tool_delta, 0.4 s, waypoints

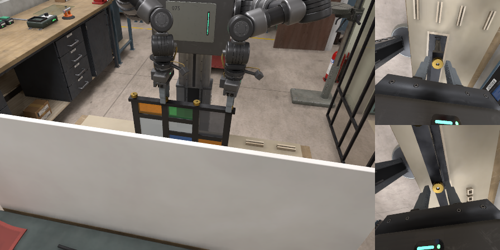R -80 574 905, 0 100 0, -23 0 -97, 38. L 166 576 854, -1 100 0, -30 0 -95, 38. Base. Camera 1722, 1 62 79, 100 -1 0

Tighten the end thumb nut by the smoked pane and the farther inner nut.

R500501500500500380500 L500501500499500380500
